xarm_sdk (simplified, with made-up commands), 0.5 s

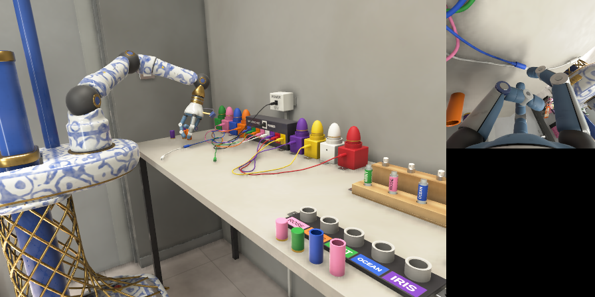R 481 103 51, -40 -9 -91, -90 -17 41, 31, tips 0 29 102, 18 11 147, -18 10 147. Base. Camera -72 -1207 360, 47 84 -26, 86 -50 -7
arm.set_servo_cartesian([480.9, 102.8, 51.5, 156.0, -0.7, -78.9])
arm.set_gripper_position(185)
arm.move_thumb(0.0, 28.7, 102.0)
arm.move_index(18.2, 10.6, 146.7)
arm.move_middle(-18.0, 10.1, 147.0)
base.move(0.0, 0.0, 0.0)

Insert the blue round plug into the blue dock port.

arm.set_servo_cartesian([480.3, 102.5, 43.2, 155.9, -0.7, -80.2])
arm.set_gripper_position(184)
arm.move_thumb(0.0, 29.1, 102.4)
arm.move_index(18.4, 10.5, 146.4)
arm.move_middle(-17.9, 10.1, 147.0)
base.move(-0.1, 0.0, 0.0)
